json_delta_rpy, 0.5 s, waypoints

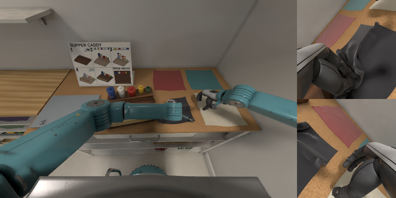R 483 -313 876, 0 0 -100, 99 14 0, 50, tips 14 15 124, 21 79 125, 4 79 125. L 453 -125 826, 2 0 -100, -99 14 -2, 0, tips 12 -38 122, 21 -45 124, 4 -43 123. Base. Head 0 52. Camera 143 1 1356, 62 0 -79, 0 -100 0

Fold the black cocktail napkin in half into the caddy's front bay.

{"right": {"position": {"x": -1.1, "y": -7.9, "z": 2.9}, "rotation": {"roll": 0.1, "pitch": 0.0, "yaw": 0.0}, "thumb": {"thumb_x": 0.2, "thumb_y": 0.0, "thumb_z": 0.1}, "index": {"index_x": 0.8, "index_y": 0.9, "index_z": 0.6}, "middle": {"middle_x": 0.0, "middle_y": -0.6, "middle_z": -0.1}}, "left": {"position": {"x": -9.4, "y": -14.0, "z": 1.1}, "rotation": {"roll": -0.4, "pitch": 0.1, "yaw": -0.2}, "thumb": {"thumb_x": 8.3, "thumb_y": -29.4, "thumb_z": -15.0}, "index": {"index_x": -3.4, "index_y": 20.9, "index_z": -12.3}, "middle": {"middle_x": 1.6, "middle_y": 8.3, "middle_z": -4.6}}, "head": {"pan": -0.1, "tilt": 0.0}}
